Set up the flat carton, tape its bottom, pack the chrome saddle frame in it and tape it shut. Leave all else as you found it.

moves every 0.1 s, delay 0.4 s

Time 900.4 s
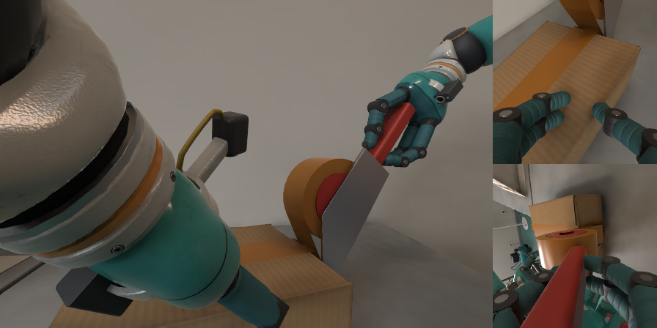C506 R547501341431568476566573516016t500483646i512515646m488516645e622451289 L497531302527567569579526444025t500527645i512488645m488481647e407480257

Rt500532481m500474489
hold
R498497501499500502500
R508488504500500498500
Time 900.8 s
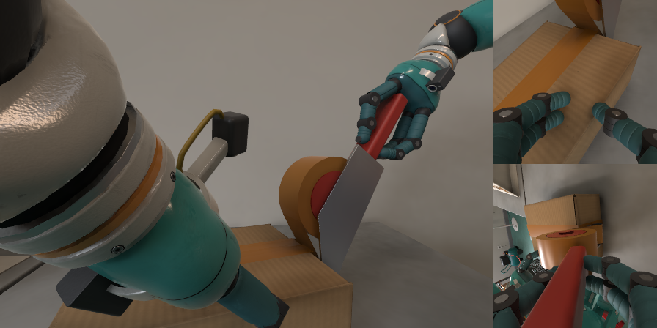C506 R545500340435572477570569518016t500483646i512515646m488516645e622450289 L497531302527567569579526444025t500527645i512488645m488481647e407480257

R517477507502500494500
R516468507502501492500
R509462505502500493500
R505459504502500494500
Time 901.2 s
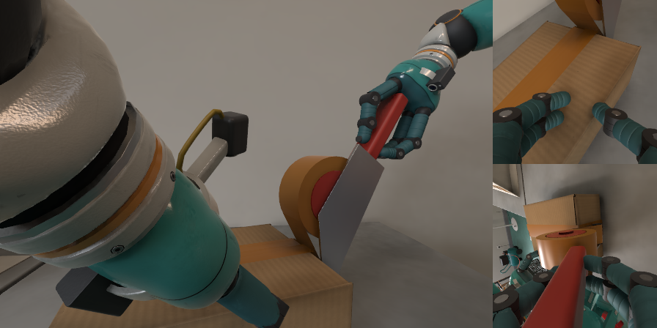C506 R546499340435573477571568519016t500483646i512515646m488516645e622450289 L497531302527567569579526444025t500527645i512488645m488481647e407480257

R504461504502500495500
R503476503501500497500
R501492501
hold
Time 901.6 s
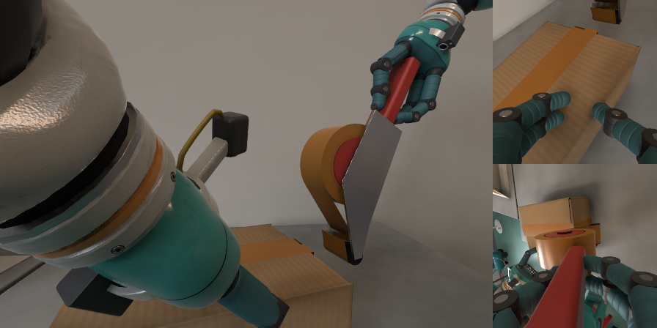C506 R552485342444581481578559521015t500483646i512515646m488516645e622449289 L497531302527567569579526444025t500527645i512488645m488481647e407480257

hold
R504505508506500496500
R510510516512500492500
R512512518514501490500
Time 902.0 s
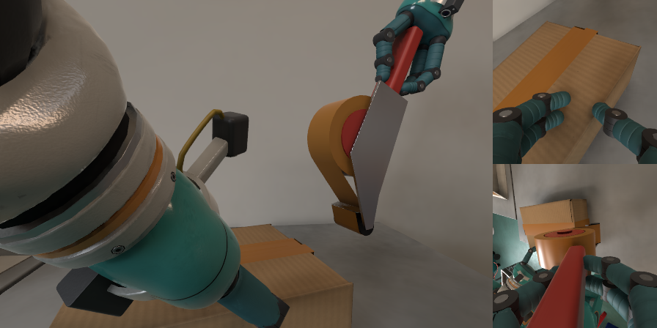C506 R553477342448583482581555522015t500483646i512515646m488516645e620449292 L497531302527567569579526444025t500527645i512488645m488481647e407480257

R512513518514501490500
R512513518514500490500
R512512518514500489500
R512512517515500489500
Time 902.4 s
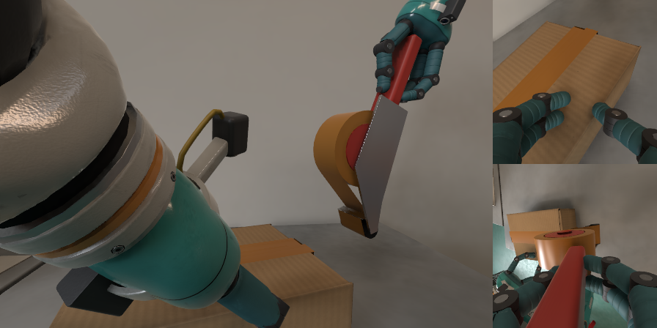C506 R555479346453588489584548526016t500483646i512515646m488516645e620449291 L497531302527567569579526444025t500527645i512488645m488481647e407480257

R511513517515500490500
R511513516514500490500
R510514515514501490500
R508518509513501494500
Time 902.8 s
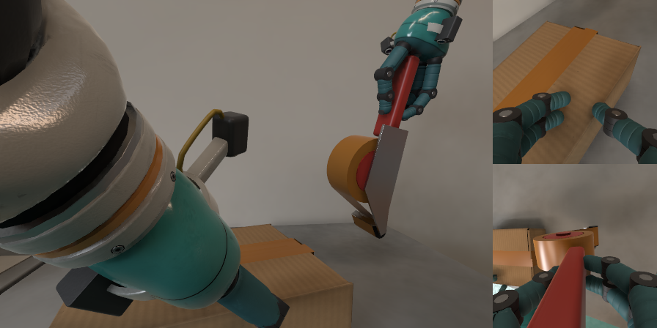C506 R561486355471595512591524534015t500483646i512515646m488516645e621448289 L497531302527567569579526444025t500527645i512488645m488481647e407480257

R506521503511500499500
R505523498510500502500
R503524495510500503500e509495478
R502525494509500504500
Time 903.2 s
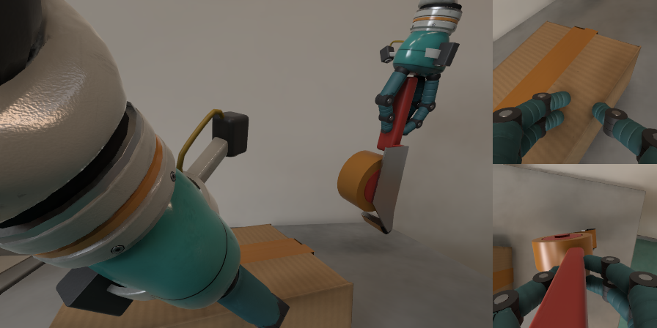C506 R566493362485593532593502536015t500483646i512515646m488516645e622447287 L497531302527567569579526444025t500527645i512488645m488481647e407480257

R502524492508499504500t500530482i500478490m500477490
R505523485503499502500t500525487i500482493m500481493
R507521479498500500500t500519491i500487496m500486496
R509520476495500499500t500515493i500490497m500489497
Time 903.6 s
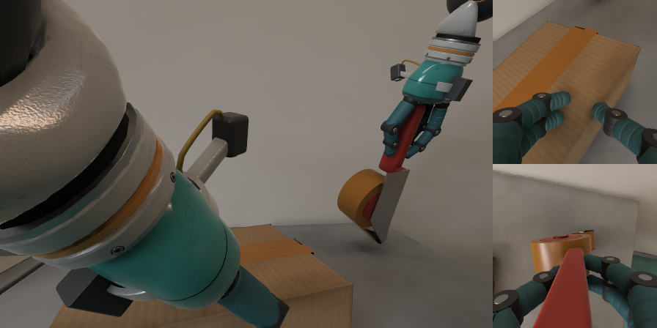C506 R568503361484587546593499536015t500483645i512516647m488516645e626445279 L497531302527567569579526444025t500527645i512488645m488481647e407480257

R510524475493500498500t500513494i500492498m500490497
R510525476492500498500t500512495i500494498m500491497
R509526477492500498500t500511496i500495499
R508527479492501497500
